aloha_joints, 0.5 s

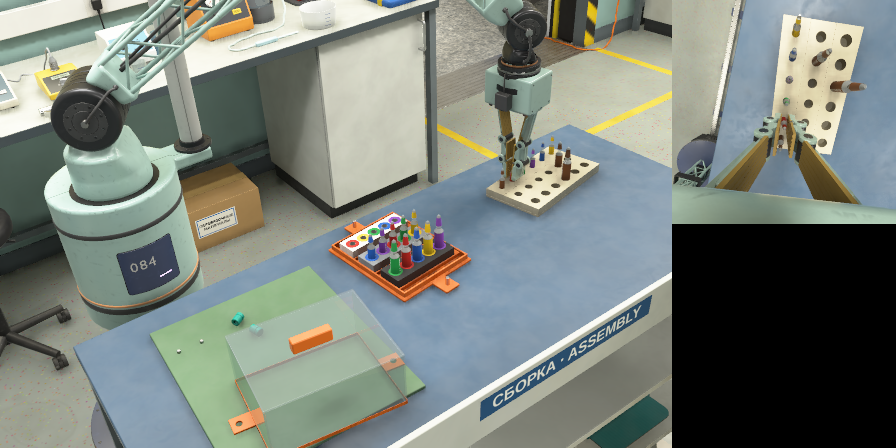R joints -62 51 84 0 45 -38, 453 789 55, 0 0 -100, 98 18 0, 11. Torso joints 146. Base. Camera 1498 -285 930, -72 41 -56, 54 83 -9
[-1.079, 0.892, 1.470, 0.000, 0.782, -0.670, 0.06, 0.146, 0.000, 0.000, 0.000]

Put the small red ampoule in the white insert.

[-1.058, 0.767, 1.550, 0.000, 0.826, -0.691, 0.05, 0.146, 0.000, 0.000, 0.000]
